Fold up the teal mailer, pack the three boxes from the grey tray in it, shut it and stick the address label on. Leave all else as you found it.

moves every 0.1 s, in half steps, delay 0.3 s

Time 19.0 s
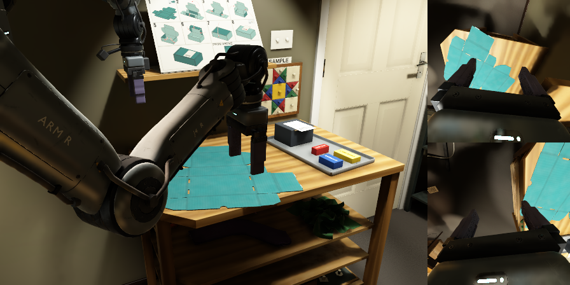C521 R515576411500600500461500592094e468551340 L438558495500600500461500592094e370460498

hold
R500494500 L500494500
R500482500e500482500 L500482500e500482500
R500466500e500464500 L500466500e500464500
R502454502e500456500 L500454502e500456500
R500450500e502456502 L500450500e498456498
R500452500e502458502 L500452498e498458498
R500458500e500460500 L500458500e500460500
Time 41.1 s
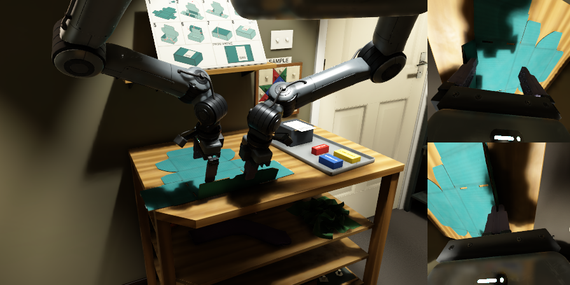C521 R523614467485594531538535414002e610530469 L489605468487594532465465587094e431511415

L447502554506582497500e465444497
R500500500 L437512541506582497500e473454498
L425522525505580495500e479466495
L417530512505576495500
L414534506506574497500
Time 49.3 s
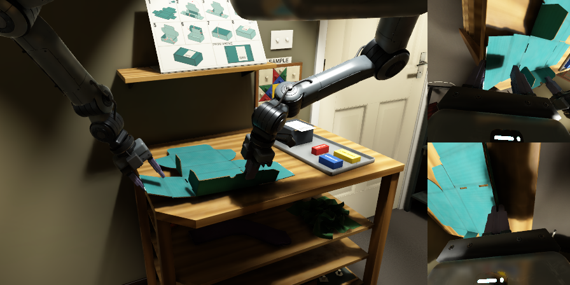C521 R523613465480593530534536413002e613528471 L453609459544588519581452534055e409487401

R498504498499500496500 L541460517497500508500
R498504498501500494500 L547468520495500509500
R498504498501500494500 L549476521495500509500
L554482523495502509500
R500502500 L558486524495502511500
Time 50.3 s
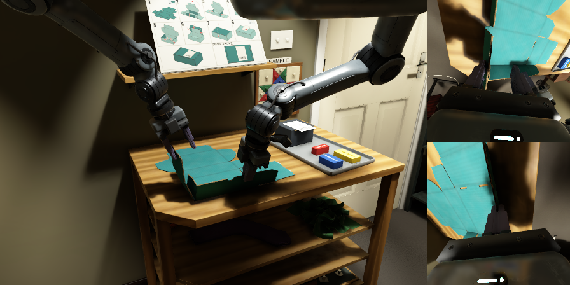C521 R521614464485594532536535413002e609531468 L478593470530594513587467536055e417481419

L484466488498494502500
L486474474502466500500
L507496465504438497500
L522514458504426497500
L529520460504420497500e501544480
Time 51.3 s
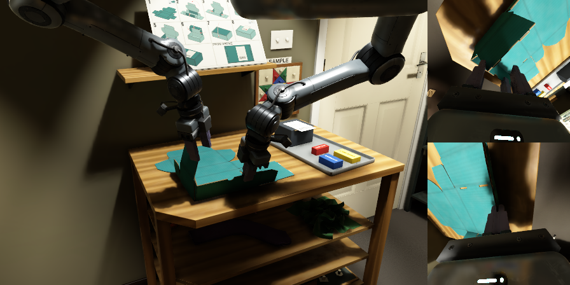C521 R521614464485594532536535414002e609531468 L489592460510596528536470588055e419492416

L522540469504428499500
L510552486504452499500
L499560506502478500500
L492560517500492500500e516506512
L493558519e514500516
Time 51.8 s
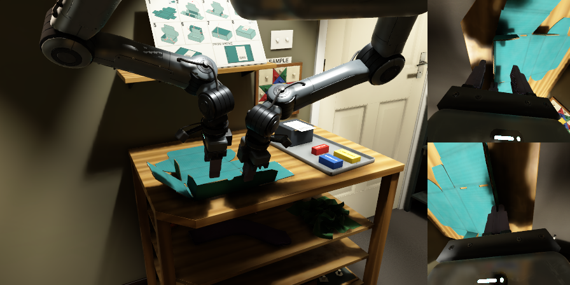C521 R521614464485594532536535414002e609531468 L496601451489594532469466589055e431511415

L493554519e514502514
L492548515e514504510
L495526509
L498506502
hold
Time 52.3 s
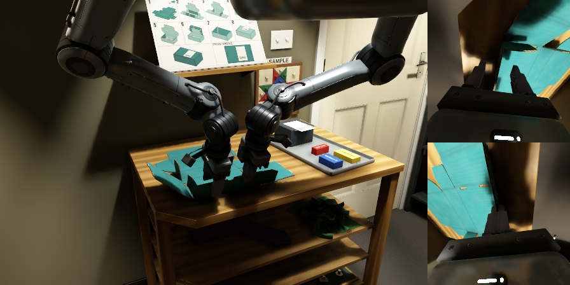C521 R521614464485594532536535414002e609531468 L494616455487594531463466587055e435513418

L500500500
L500500500500500500460
L500500500500500500460
L500500500500500500460
L500500500500500500460
L500500500500500500466
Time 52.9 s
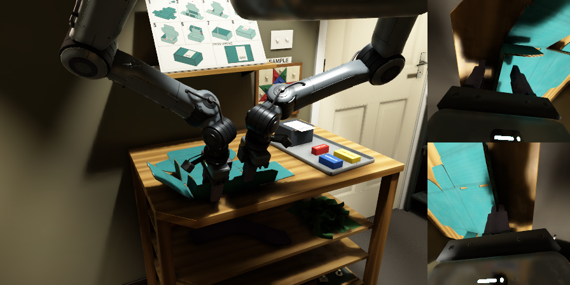C521 R521614464485594532536535414002e609531468 L494619456487594532464466587048e436513418

hold
hold
hold
hold
hold
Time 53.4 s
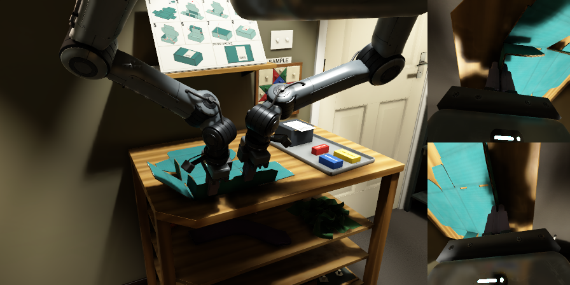C521 R521614465485594532536535413002e609531468 L494619456487594532464466587007e436513418

R502502498500498498540
R502502498500498498540
R502502498500500500540
R500500500500500500540
R498500502500500500531
hold
R500500500
hold
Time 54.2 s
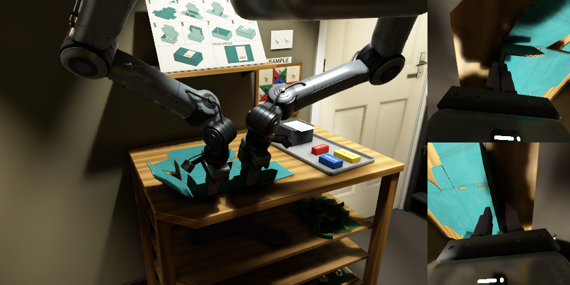C521 R522614464485594532536535414038e609531468 L494619456487594532464465586007e436513419

R511500507
R533500522500500498500
R551500535e539478517
R556500539e545472520
R556500541500502500500e547472518
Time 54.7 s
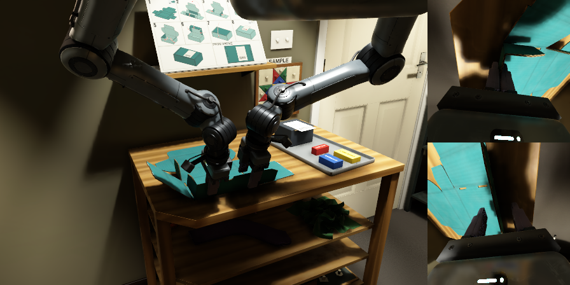C521 R522614465485594532536535414055e610531468 L494619456487594532464465587007e436513419

R556500539498502498500e544472514
R538494543
R511488547
R486486544
R471484538
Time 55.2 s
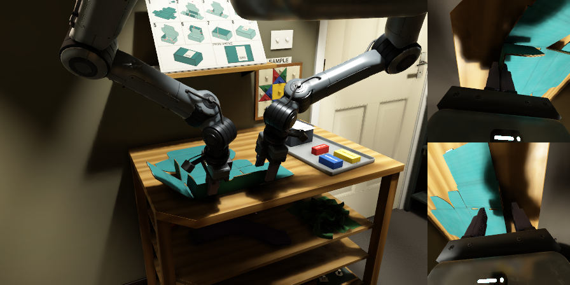C521 R538614477487594531536534413055e624523473 L494619456487594532464465586007e436513418

R460484530
R452486519
R448490503
R448496489
R454502474
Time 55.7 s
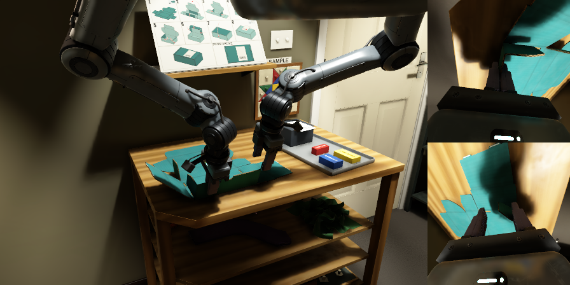C521 R534611486487594531536534413055e620523474 L494619456487594532462465586007e436513418

R463506465
R476510459
R488512457
R496496460
R504462469
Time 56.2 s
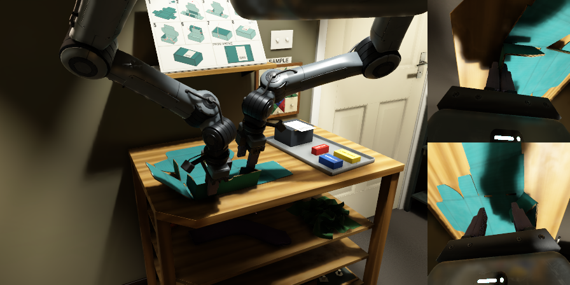C521 R520610481487594531536534413055e607529471 L494619456487594532463465586007e436513418

R501446504500478502500
R485456555503444504500
R477468596503420506500
R477482608503408506500
R496500604503404506500
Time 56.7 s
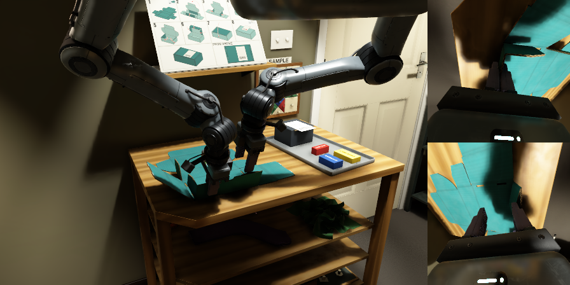C521 R519604476482594530546535418055e610526474 L494619455487594532464465587007e436513419

R523518594501406508500
R546530586501408508500
R558538581503410508500
R556534571503422506500
R546526556503440504500
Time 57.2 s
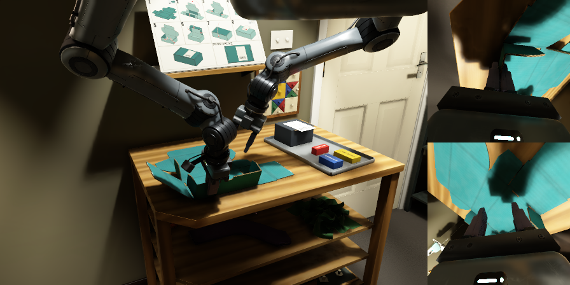C521 R517603501462592509588539474055e614511488 L494619456487594532464465587007e436513419

R529516536501460504500
R512506514500482502500
R502502502
hold
hold
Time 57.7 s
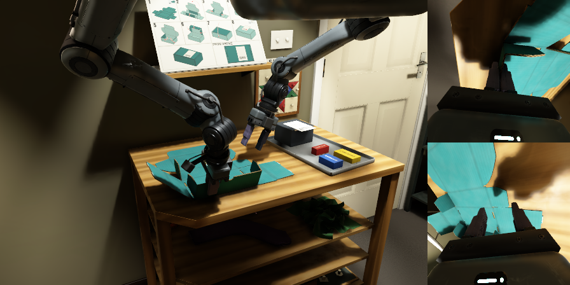C521 R530611518459590483583544534055e607504493 L494619456487594532464465587007e436513419

R489514495501502496500 L500498498499500496500
R477528493503502492500 L500496498501500492500
R472534490503500494500 L496496499503500490500
R479534493503500495500 L496498499503500490500
R487534494 L500498498
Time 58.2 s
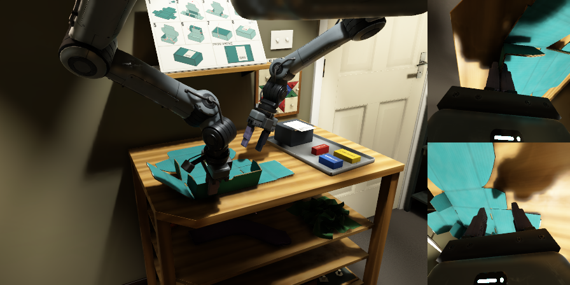C521 R528614517462591484585541534055e603505493 L494619456489594533463466586007e434512418

R487530494
R485518494
R479504493 L502502500
R485494494
R489484495
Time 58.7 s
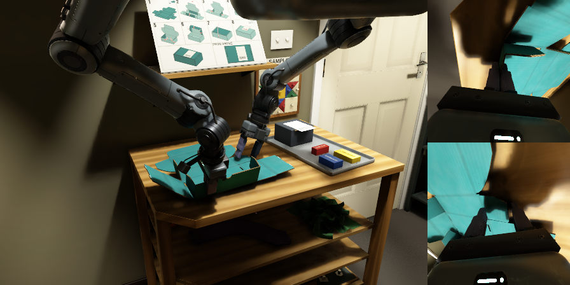C521 R524622516464592486585539535055e595509490 L493618456493594534462466586007e432510417

R489472493500500498500
R485464492499500496500
R479466491501500496500 L502500502500502500500
R474470489501500496500 L502502502498502502500
R470476486501500496500 L504504501499502504500
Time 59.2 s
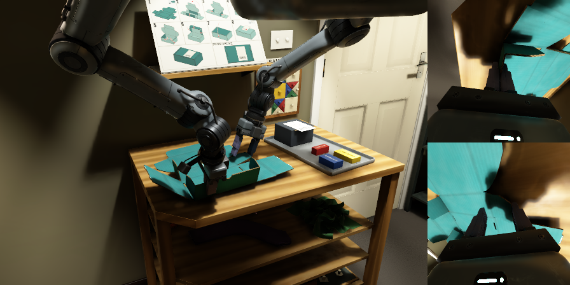C521 R520616514466593486586537535055e595507492 L493618455492594534461466586007e432510417

R468486486503500494500 L504504501497502505500
R466496485501500494500 L504504499497502505500
R462504485501500496500 L502502502497500505500
R460512485503500492500
R459516483505500489500
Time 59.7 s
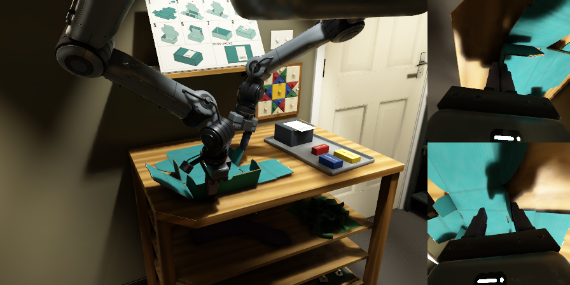C521 R513611511470595488588532536055e591505493 L494619456488594532463466586007e434512418

R461522483505500489500
R470528486506500487500
R474532489506500487500
R481534491504502487500
R487530494503502492500
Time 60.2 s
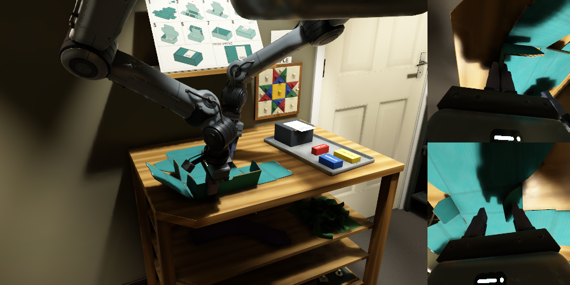C521 R501616507480598492590521537055e572507487 L494619456487594532463466586007e436513418

R493520495503500495500
R504490497
R512454496
R520428497 L502502500
R525420492
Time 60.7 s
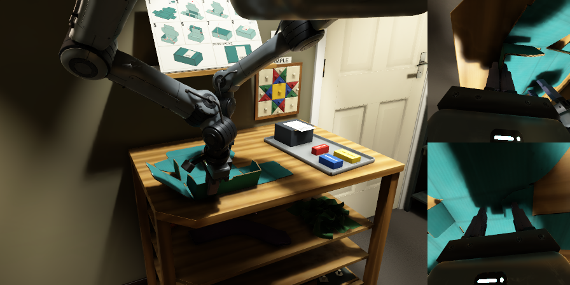C521 R498622505487599495592514537055e559509479 L494619456487594532463466586007e436513418

R550436493497500506500e594470550
R576462497493500511500
R595488499490500516500
R599506500491500519500
R603516502491500521500
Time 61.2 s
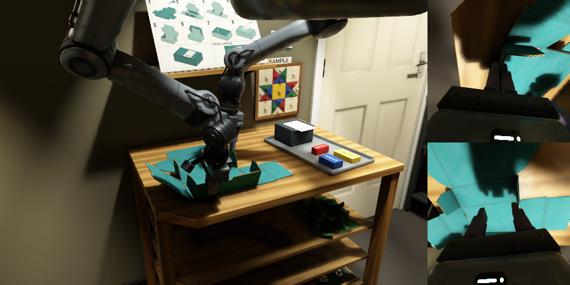C521 R510604504483598494591518537055e586501494 L494619456487594532463466586007e436513418

R603516502491500519500
R603514502493500519500
R601514502493500521500
R599514502491500519500
R591512501492500517500
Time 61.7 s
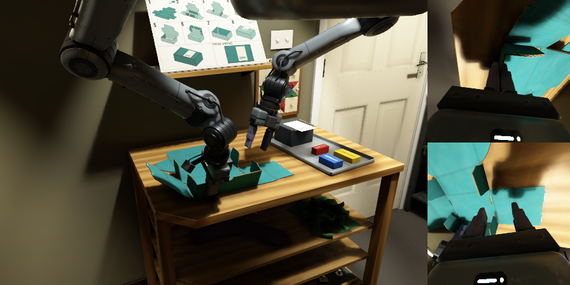C521 R535606504467593487587536535055e614501493 L494619456487594532463465586007e436513418

R573508502494500515500
R555508500495500511500
R527504502
R508502499
hold
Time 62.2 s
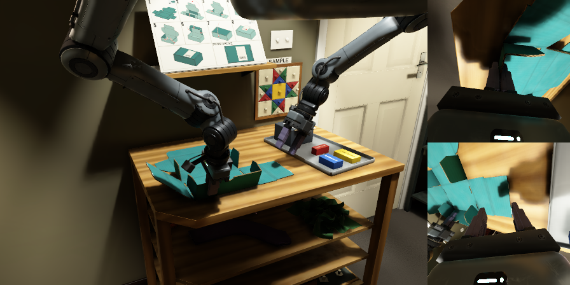C521 R560610504452585481579552532055e638499485 L494619456487594532463466586007e436513418

hold
R485514494502498498500 L500498500501500496500
R468526488501498494500 L498496500503500492500
R462532485501498494500 L496496499503502492500
R468534488503498495500 L496496499503500492500
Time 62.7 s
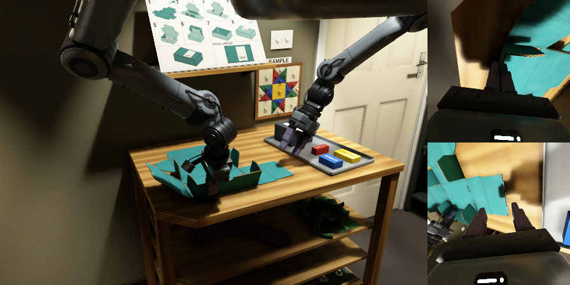C521 R560611504452586481579552532055e638500485 L494619456488594532463465586007e435513418

R479534491
R482532490 L500500500499500496500
R482520490
R481504493 L502500500
R485490496
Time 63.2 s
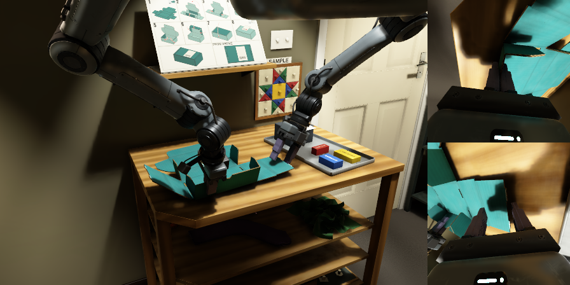C521 R552620501455587481580549534055e629506485 L493618456493594535462465586007e432510417

R492480497
R491464495
R487452494
R483448494500500500500e512472512 L502502500498500500500
R481446491500500498500
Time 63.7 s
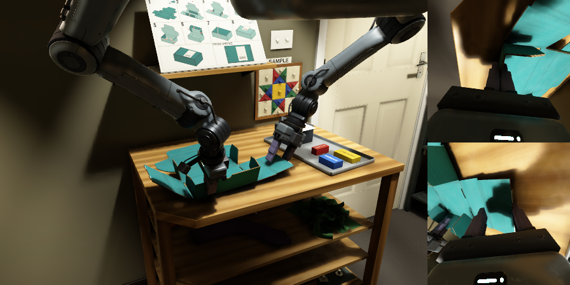C521 R549616499455588482581548534055e629505486 L493618456493594535461465586007e432510417

R476446489 L502502502498500502500
R470450486 L502504500497502505500
R464454485501500496500 L502504502497500505500
R459460483503500492500 L502504500497500505500
R453468480503500492500 L500504500497502505500
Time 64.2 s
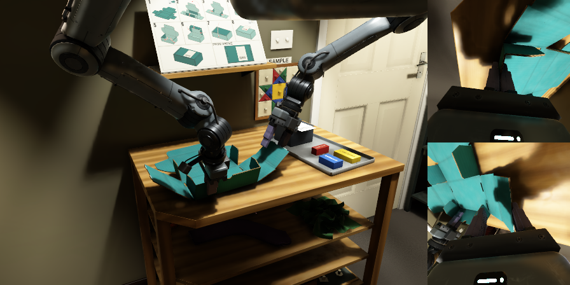C521 R544603497456588482581547534055e632499488 L493619456491594534462465586007e432511417

R451476481503500492500 L500502500497500505500
R447482479505500489500 L500502500
R442484476505500489500 L500502500498500500500
R438490474505498489500
R440498474504500487500
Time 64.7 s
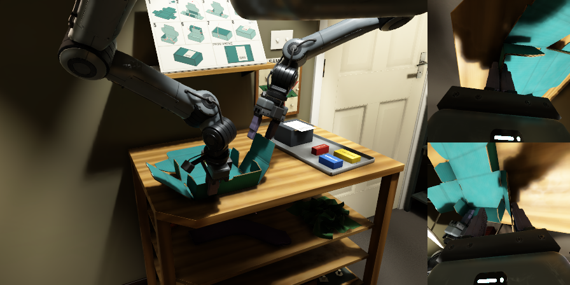C521 R532594492463592485585540535055e625498492 L494619456487594532463465586007e435513418

R442502476506500487500
R453502478504500487500
R477480491503502492500
R501460508501510496500
R510470527497534494500
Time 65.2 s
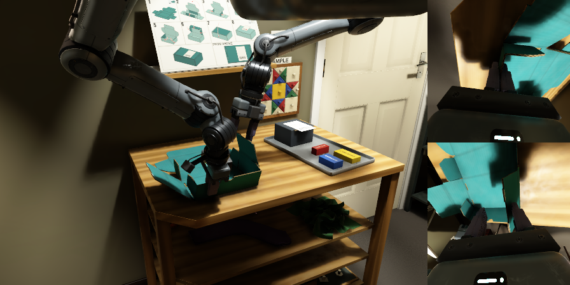C521 R515593485475596489589527537055e601501495 L494619456487594532464466587007e436513418

R504492540495560491500
R498506543494570489500e482504499
R500512544494572487500
R500512544494572487500
R500512542494572487500
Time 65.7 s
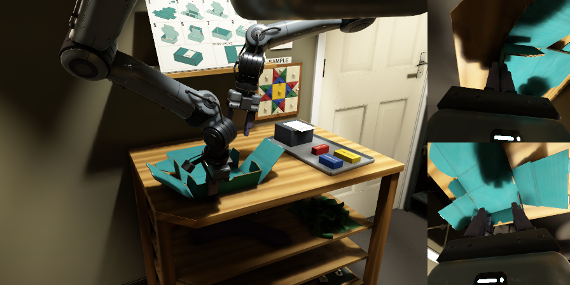C521 R515587491479598495597521506055e601499496 L494619456487594532463466586007e436514418

R500518542496572486500
R500528542496572486500
R498542543496572488500
R499552538496568488500
R500548530497556490500
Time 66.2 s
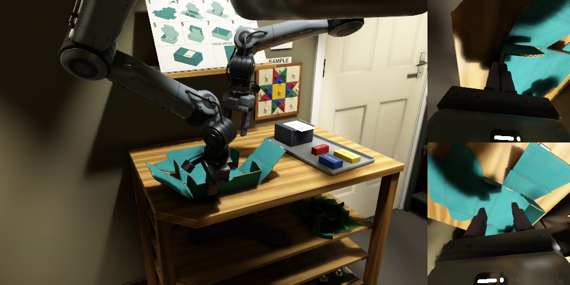C521 R515593505492600501576507435055e590503494 L494619456487594532463466586007e436513418

R499536524497542492500
R502520514499522496500
R501506504
hold
hold
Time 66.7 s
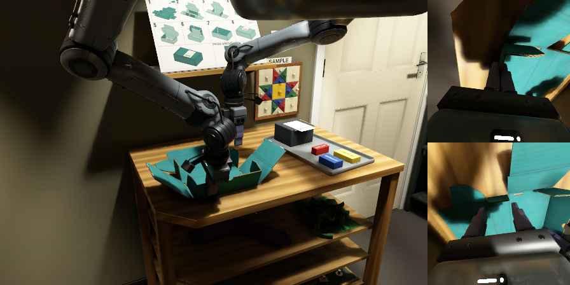C521 R514603512500600499539499408055e579506490 L494619456487594532464466587007e436513418

R500500500500500500500
hold
R498512500500500500525 L500500502494500497500
R498534502 L499500504481502493500e503496508
R498548502 L497498506472502488500
R498550500 L497498506470500488500
R500548500 L497500506470498488500
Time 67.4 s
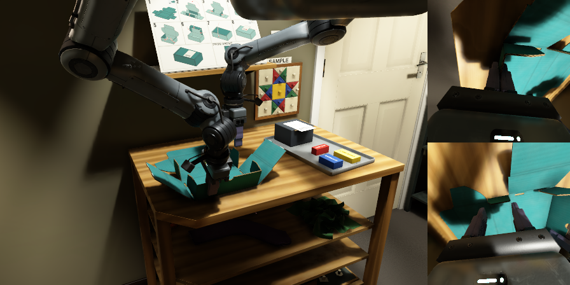C521 R514606512500600500539500408055e577508488 L494619456488595528463469588007e436513418

R500546500 L497500506470500488500
R500534500 L497500506477500491500
L498500502
hold
R500500500
